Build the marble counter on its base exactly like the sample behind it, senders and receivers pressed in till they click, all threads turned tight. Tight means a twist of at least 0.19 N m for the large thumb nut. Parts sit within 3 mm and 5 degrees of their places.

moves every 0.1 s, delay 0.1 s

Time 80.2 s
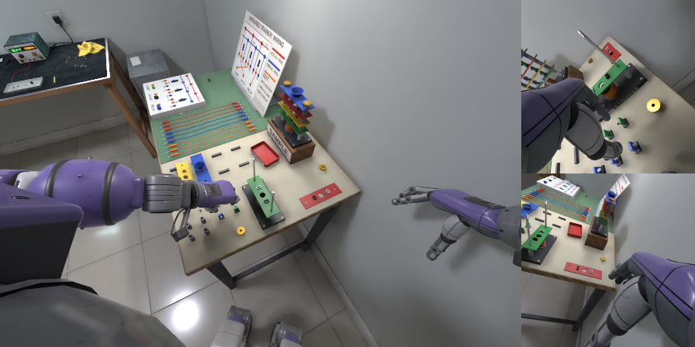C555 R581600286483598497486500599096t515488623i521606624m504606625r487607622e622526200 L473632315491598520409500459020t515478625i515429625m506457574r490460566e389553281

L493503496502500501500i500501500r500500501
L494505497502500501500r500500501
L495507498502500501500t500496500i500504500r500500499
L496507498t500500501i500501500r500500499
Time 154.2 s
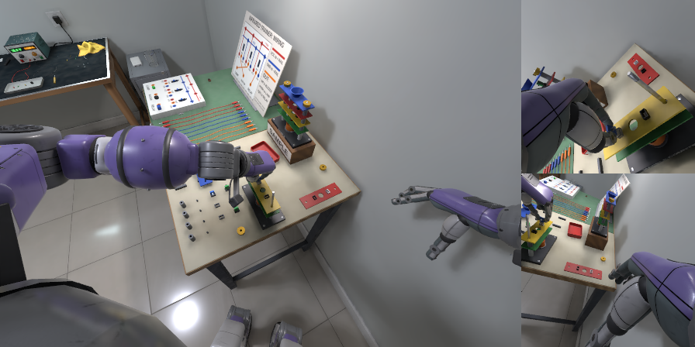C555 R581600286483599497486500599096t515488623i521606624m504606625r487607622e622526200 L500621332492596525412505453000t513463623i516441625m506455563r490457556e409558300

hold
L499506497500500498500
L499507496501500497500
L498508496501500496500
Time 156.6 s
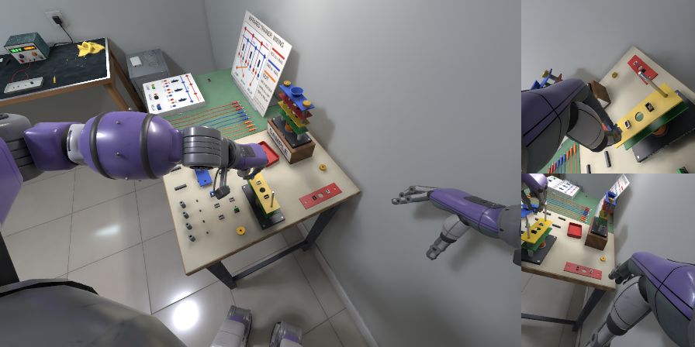C555 R581600286483598497486500599096t515488623i521606624m504606625r487607622e621526200 L492613330490597524410501456001t520465624i516441625m506455562r490457555e404552300

L450503487499500500500t499484495
L456517488
L463531490
L471543493
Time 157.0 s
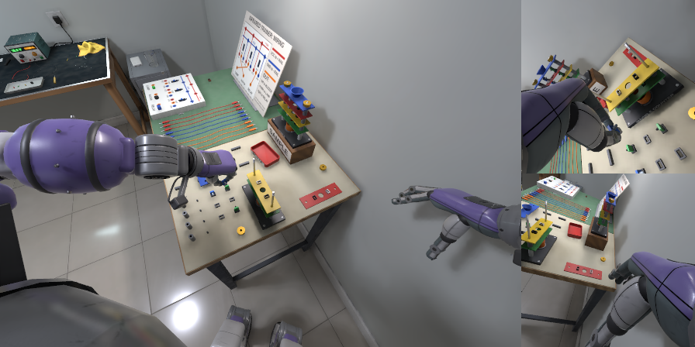C555 R581600286483598497486500599096t515488623i521606624m504606625r487607622e622526200 L471618325490597523410501456002t519465625i516441625m506455562r490457555e388543285

L479547495t499484494e500508496
L487544497500501500500e504512501
L493535498
L497527498
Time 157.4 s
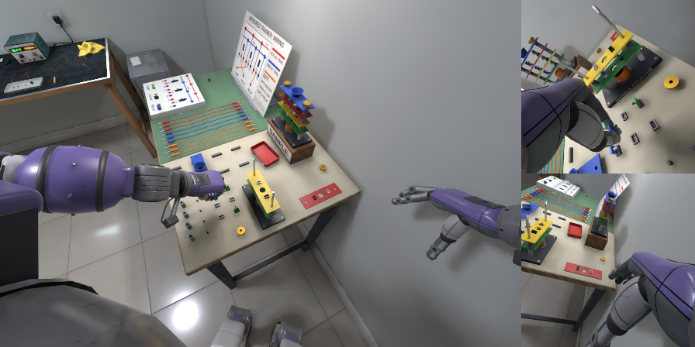C555 R581600286483599497486500599096t515488623i521606624m504606625r487607622e622526200 L465636324490597523410501457002t518465624i516441625m506455562r490457555e388547283

L499519499
L500509500
Lt499484494i503517493
L500500500
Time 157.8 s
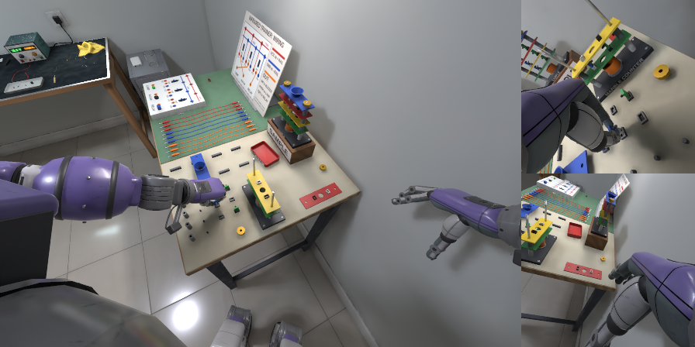C555 R581600286483599497486500599096t515488623i521606624m504606625r487607622e622526200 L465641324490597523410501457002t518465624i516441625m506455562r490457555e390550284

hold
L500500500500501501500
L501502500503505503500
L501503500506510505500
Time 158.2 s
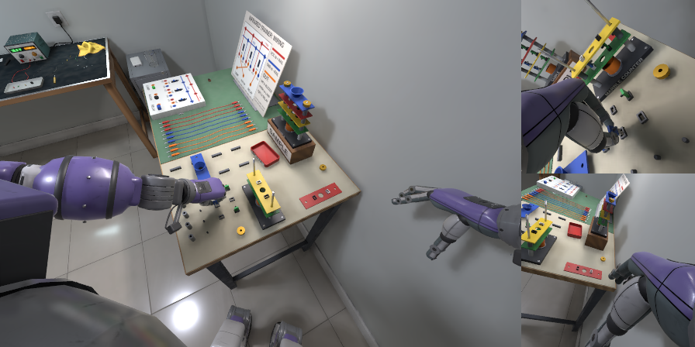C555 R581600286483599497486500599096t515488623i521606624m504606625r487607622e622526200 L465641324489596525409500459002t515465624i517442625m506455562r490457555e390550284

L500503500505508504500
hold
hold
hold
L500500500501500500500
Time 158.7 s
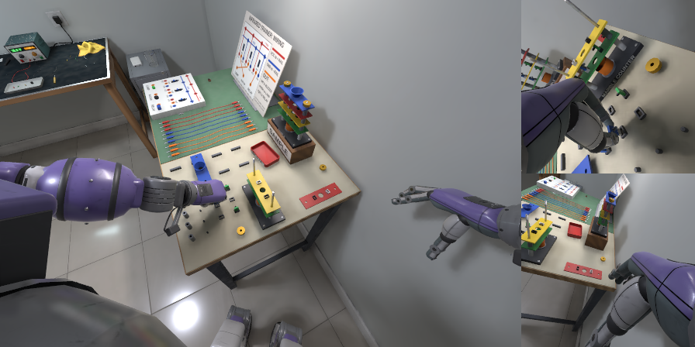C555 R581600286483599497486500599096t515488623i521606624m504606625r487607622e622526200 L465641324488595530406499466002t515465624i517442625m506455562r490457555e390551284

L500501500
L500503499t503483494i502516494
L500505499
L500506500
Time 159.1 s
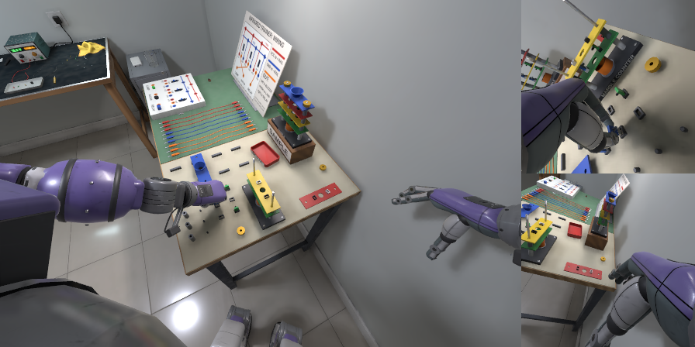C555 R581600286483599497486500599096t515488623i521606624m504606625r487607622e622526200 L465642324488594531406499466002t516465624i517442625m506455562r490457555e390552284

L500500500
hold
hold
hold
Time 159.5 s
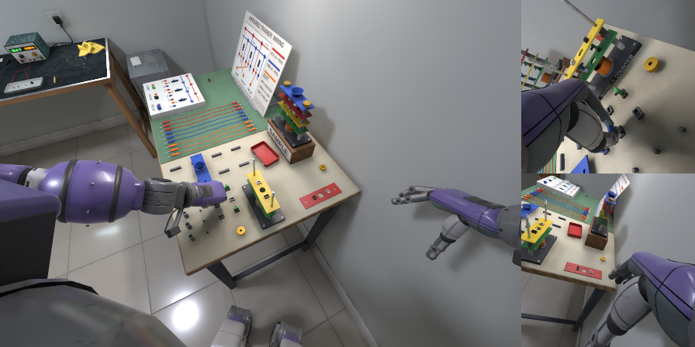C555 R581600286483599497486500599096t515488623i521606624m504606625r487607622e622526200 L465642324488594531406499466002t515465624i517441625m506455562r490457555e390552284

hold
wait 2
L500498500
L500497500
L500497500
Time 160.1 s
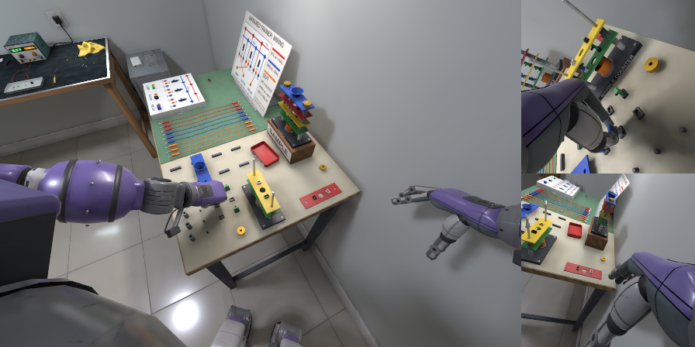C555 R581600286483599497486500599096t515488623i521606624m504606625r487607622e622526200 L465642324488594531406499466002t516465624i517441625m506455562r490457555e390552284

hold
hold
hold
L499500501501494496500
L499500501502489493500
